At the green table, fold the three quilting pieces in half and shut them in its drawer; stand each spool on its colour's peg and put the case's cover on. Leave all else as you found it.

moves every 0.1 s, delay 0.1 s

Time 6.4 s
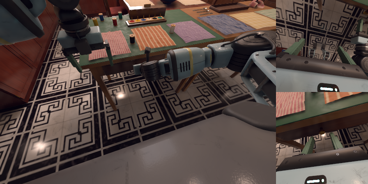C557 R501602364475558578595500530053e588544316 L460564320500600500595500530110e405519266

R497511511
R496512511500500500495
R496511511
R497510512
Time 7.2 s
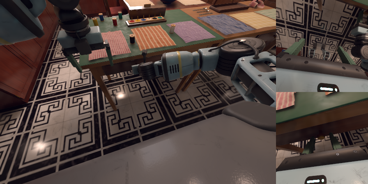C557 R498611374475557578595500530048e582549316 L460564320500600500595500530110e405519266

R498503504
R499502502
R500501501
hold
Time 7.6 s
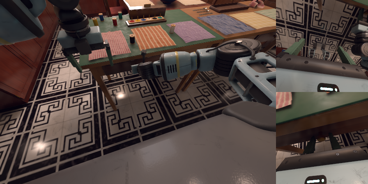C557 R498612375475557578595500530045e580550316 L460564320500600500595500530110e405519266

hold
R500500500500500500460
R500500500500500500460
R500500500500500500460
hold
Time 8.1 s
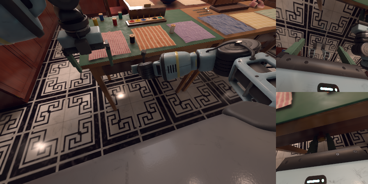C557 R497612375475557578595500531026e580550316 L460564320500600500595500530110e405519266

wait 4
R502500500
R503500498
R503500495
R505500491
R506500485
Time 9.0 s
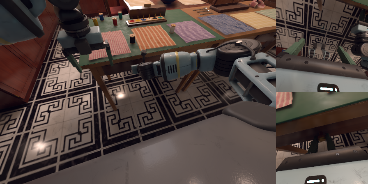C557 R498612375475557578595500531025e581550316 L460564320500600500595500530110e405519266

R508500480
R508500478
R509500477
R508500477
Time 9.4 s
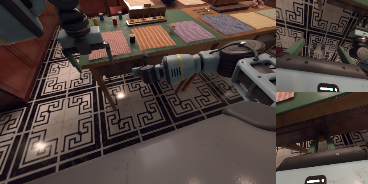C557 R499612369475557578595500531025e584550316 L460564320500600500595500530110e405519266

R508500476
R508500476
R508500476
R508500476
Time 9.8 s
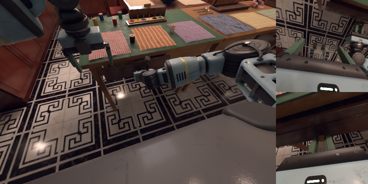C557 R502612360475557578595500530025e586550315 L460564320500600500595500530110e405519266

R508500475
R507500475
R507500475
R507500475
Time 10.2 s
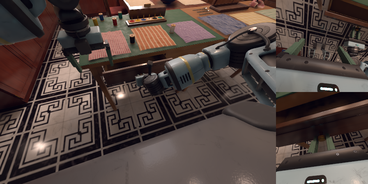C557 R505612353475557578595500530025e584540316 L460564320500600500595500530110e405519266

R507500475
R507500475
R506500474
R506500475
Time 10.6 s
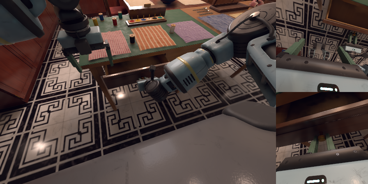C557 R508612345475557579595501530025e578531317 L460564320500600500595500530110e405519266

R505500477
R504500479
R503500481
R502500484
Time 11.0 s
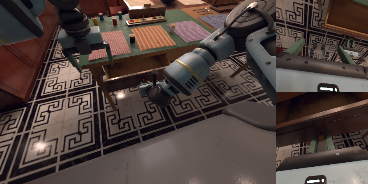C557 R510612339475557579596500530025e573526317 L460564320500600500595500530110e405519266

R501500488
hold
R500500492
hold
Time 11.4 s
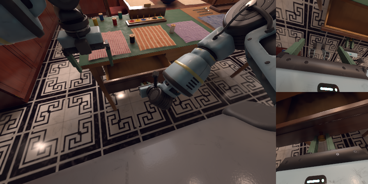C557 R510612337476557579596500529025e571525317 L460564320500600500595500530110e405519266

hold
R500500491e479484498
R501500490498499499500e481483498
R501500489e495494499
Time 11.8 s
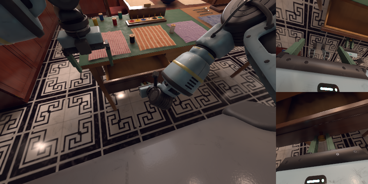C557 R510612336476557579596500529025e567522317 L460564320500600500595500530110e405519266

R502501488497499498500e503501500
R502501487496499498500e505502500
R503501486496499498500e506501500
R503501486496499499500e505499500
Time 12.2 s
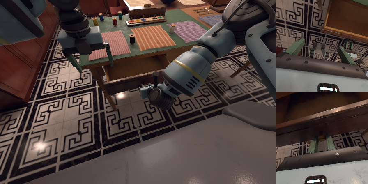C557 R511612335477559577596500529026e568521317 L460564320500600500595500530110e405519266

R503501487496499499500e505498500
R503501487495499499500e505499500
R503501486495499498500e508500500
R503501486495499499500e508501500
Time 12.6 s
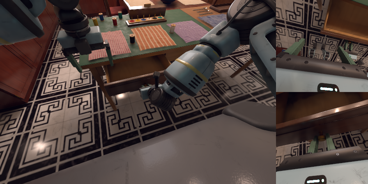C557 R512612332477563574596500530026e570521316 L460564320500600500595500530110e405519266

R503501487496499499500e507501500
R503501487496499499500e508503500
R503501487495499499500e507503499
R503501486495499499500e506503499
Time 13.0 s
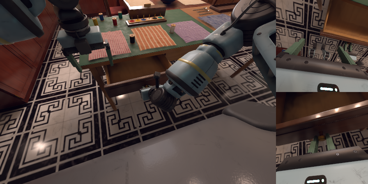C557 R513612330478566572595500530026e573522317 L460564320500600500595500530110e405519266

R503502486496499499500e506504500
R503502486495499499500e509504500
R503502486495499498500e508504500
R503502487495499498500e509504500
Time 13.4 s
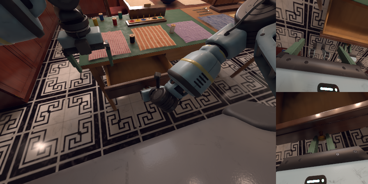C557 R514612327479570569595500530026e576523317 L460564320500600500595500530110e405519266

R503502486495499499500e506504499
R503502486495499499500e505503499
R503502486495499499500e508503500
R503502486495499499500e508504500
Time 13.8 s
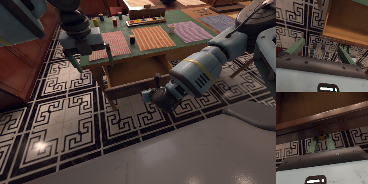C557 R514613324480573566595500530026e578525317 L460565320500600500595500530110e405519266

R503502486495499499500e506506499
R503502487495499498500e506505499
R503502486495499498500e505506499
R503502486495499499500e505505499
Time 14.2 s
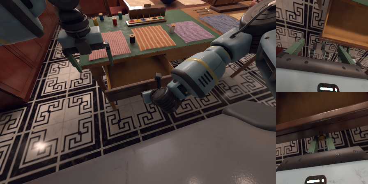C557 R515613322481576562595499530026e581527316 L460564320500600500595500530110e405520266

R503502486495499499500e505505499
R503502487495499499500e506505499
R503502487495499499500e506505499
R503502486495499499500e505505499
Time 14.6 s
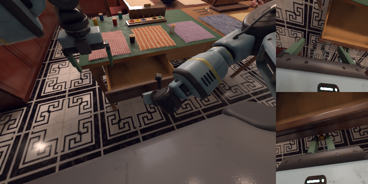C557 R516612319481578560595499530026e584528316 L460564320500600500595500530110e405519266

R503502486494499499500e505501499
R503502486494499499500e503499499
R503502486495499499500e501501499
R503502486495500498500
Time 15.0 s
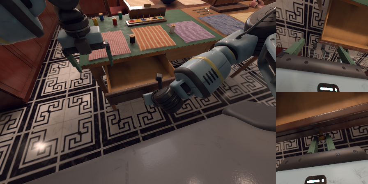C557 R517612316483581555595500531026e586528316 L460564320500600500595500530110e405519266

R503502486495499498500
R503502487495499499500
R503502487495499499500
R503502486495499499500
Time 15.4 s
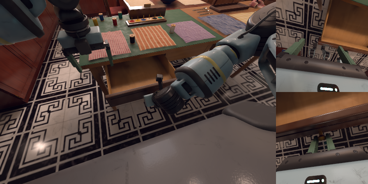C557 R518612313484584552595499531026e586528316 L460564320500600500595500530110e405519266

R503502486495499499500
R503502486494499498500
R503502486
R503502487495499499500
